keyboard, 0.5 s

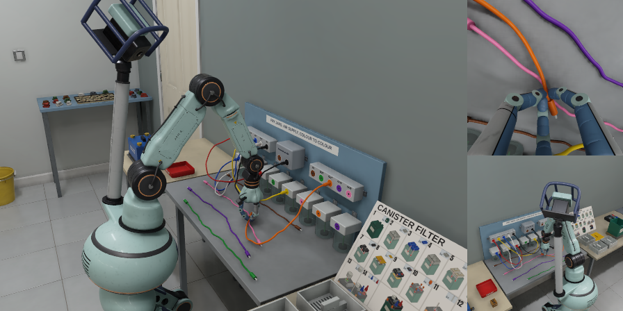R 72 846 1436, -1 100 0, -43 0 90, 1, tips 0 -5 146, 8 9 146, -8 0 142. Base. Camera 871, 0 37 93, 100 0 0

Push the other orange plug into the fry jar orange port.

> a1 r31 s15 z34 thumb 0 10 -9 index -11 -5 -16 middle 10 -6 -14
